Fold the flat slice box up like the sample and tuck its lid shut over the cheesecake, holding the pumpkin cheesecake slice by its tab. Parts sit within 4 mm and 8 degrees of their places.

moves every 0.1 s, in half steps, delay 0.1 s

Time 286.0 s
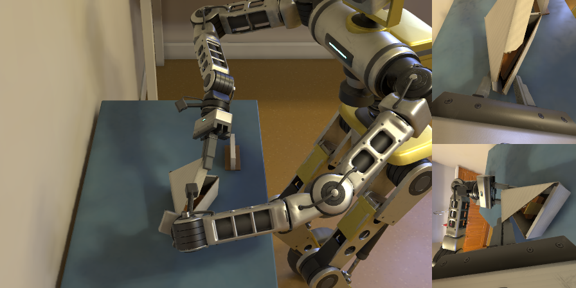C540 R497740519486551415454573551001e499710638 L484763498490566575594532485041e559719476

hold
R500498500497504493500
R501496497493510479500e502506504
R501496497489514470500
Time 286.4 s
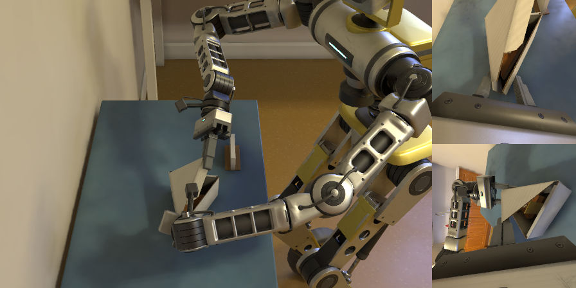C540 R498740519486550415458575551001e499711638 L484763498490566575594532485042e559719476

R503496497488516468500
R501496497488516468500
R501494497487516466500
R501494497487516466500
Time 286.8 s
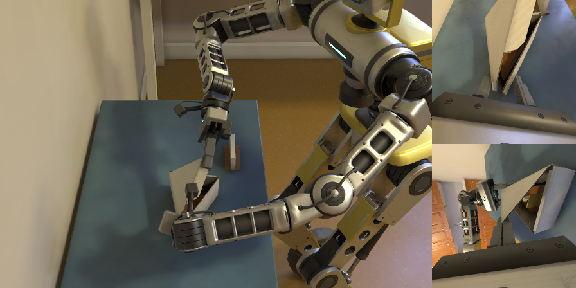C540 R498739519488546412483587547001e501715639 L484763498490566575594531485042e559719475

R501494497488516468500
R500494496488516468500
R498494496487516466500e512520501
R499494498487516466500
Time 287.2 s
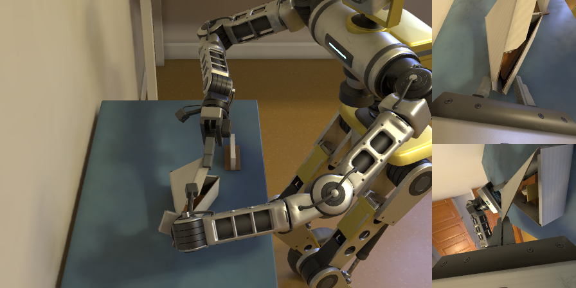C540 R498738518488541409511591539001e504721640 L484763498490566575594531485042e559719475

R499496498488514468500
R499496498488514468500
R498494496487516466500
R498494496487516466500
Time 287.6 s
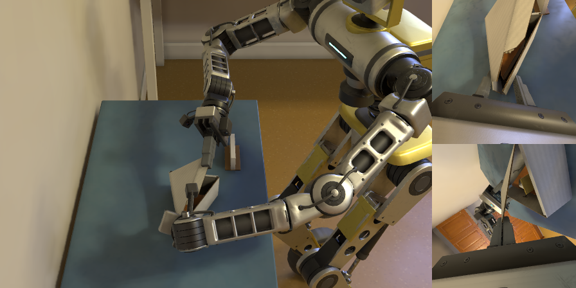C540 R498737518487535407537589529001e507726640 L484763498490566575594531485042e559719475

R497496499487516466500
R497496499487516466500
R497496499488516468500
R497496497488514468500
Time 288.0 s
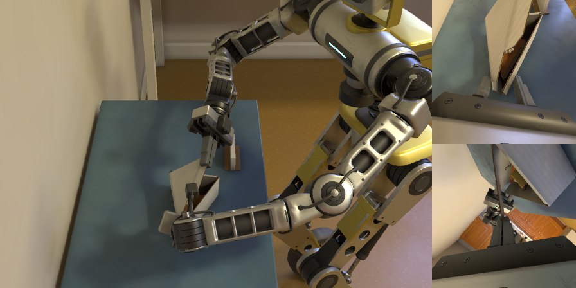C540 R497736517484530406560578515001e512734639 L484763498490566575594531485042e559719475

R497496497488514468500e534540487
R497496499489512474500
R499498498494506487500
hold
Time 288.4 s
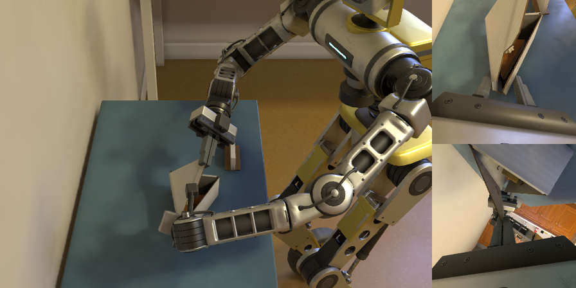C540 R496735517480527406576565503001e518741637 L484763498490566575594531485042e559719475

hold
R500500500
R502500499501496508500
R503502501506490519500
R504504500510486528500
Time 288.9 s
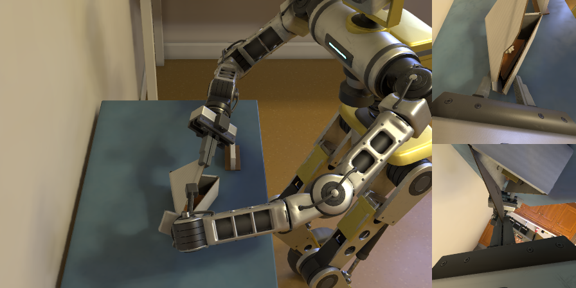C540 R497735517481528406573568505001e517740638 L484763498490566575594531485042e559719475

R503504501512484532500
R504504500512484532500
R503504501509484531500
R503504501509486531500e476470506
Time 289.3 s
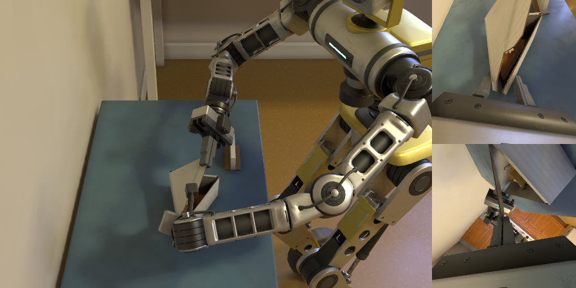C540 R497736517484531406557580517001e513736639 L484763498490566575594532485042e559719475

R503504501512486532500
R503504501512484532500
R503506501512484532500
R501506502511484530500
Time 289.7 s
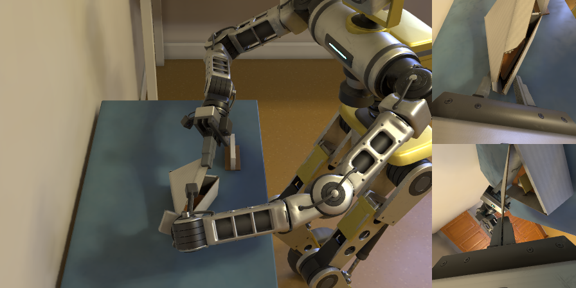C540 R498737518487536408535589530001e508729640 L484763498490566575594532485041e559719475

R501506502512486532500
R501506502512486532500
R502504504512486532500
R499504503511484530500
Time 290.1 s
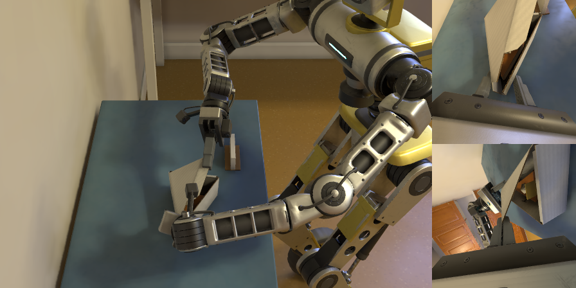C540 R498738518488541409509591540001e505724639 L484763498490566575594532485042e559719475

R499504503511484530500e484468498
R499506503512486532500
R499506503512486532500
R499504503512484532500
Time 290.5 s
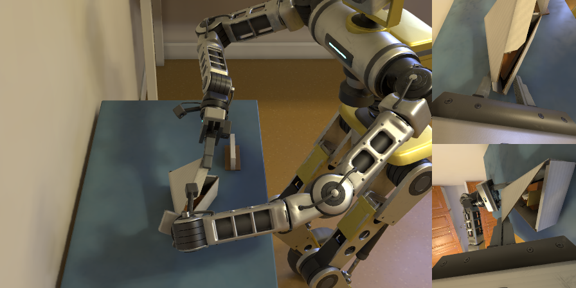C540 R498739519488546412484587547001e502719639 L484763498490566575594532485042e559719475

R499504503512484532500
R499504503512486532500
R499504503512486532500
R497504503512486532500e489472494
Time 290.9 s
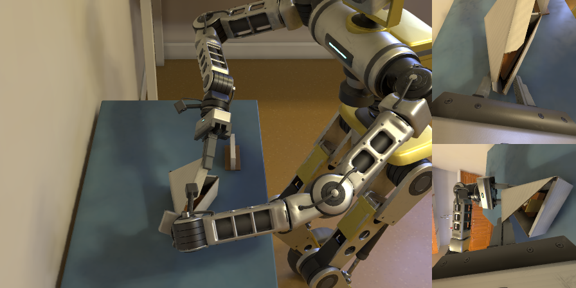C540 R498740519486551415456574551001e500713638 L484763498490566575594532485041e559719475

R497504503513486529500
R497504503510488524500
R498502501
R500500500498502496521
